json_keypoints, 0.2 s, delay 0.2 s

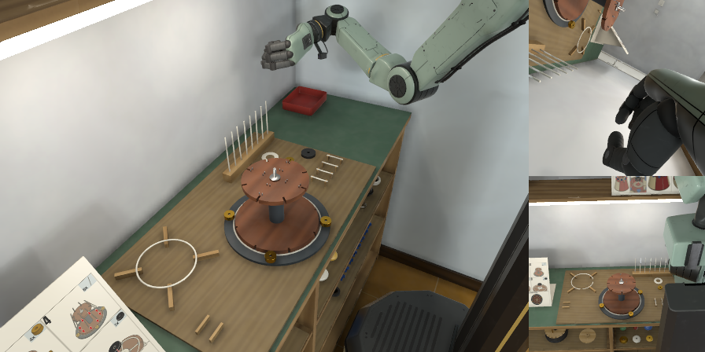R 698 -89 316, 88 43 -21, -44 90 -1, 5, tips 22 39 128, 24 74 131, 8 53 90, -14 48 80. Base. Camera 105 840 779, 42 -65 -63, -86 -51 -5
{"arm": {"points": [592.6, -139.9, 341.3, 703.7, -100.0, 316.0, 692.5, -77.2, 315.8], "thumb": [22.3, 38.8, 128.5], "index": [23.9, 73.9, 130.8], "middle": [8.1, 52.6, 89.7], "ring": [-13.7, 48.1, 80.0]}, "base": [0.0, 0.0, 0.000]}

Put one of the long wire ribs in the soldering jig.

{"arm": {"points": [608.4, -170.9, 340.4, 716.6, -122.2, 318.8, 704.1, -100.6, 318.9], "thumb": [22.2, 39.1, 127.9], "index": [23.9, 73.7, 130.4], "middle": [8.0, 52.6, 89.9], "ring": [-13.7, 48.1, 79.7]}}
